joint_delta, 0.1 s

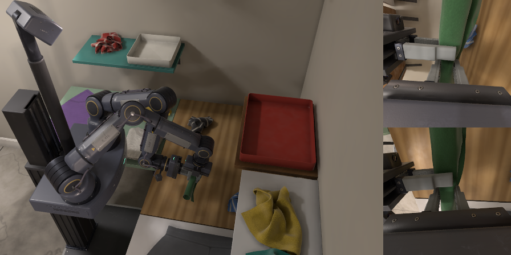R joints -49 80 -58 68 -135 -76 93, 504 17 902, -24 1 -97, 97 -6 -24, 27. L joints -20 75 -2 122 -160 92 77, 507 50 901, 98 -6 -21, -21 2 -98, 24. Torso joints 570. Base. Camera 681 -927 2154, -13 70 -70, 99 16 -2

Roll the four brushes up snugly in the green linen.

R505502502492499495499497 L501500499496500499500497 B500500500
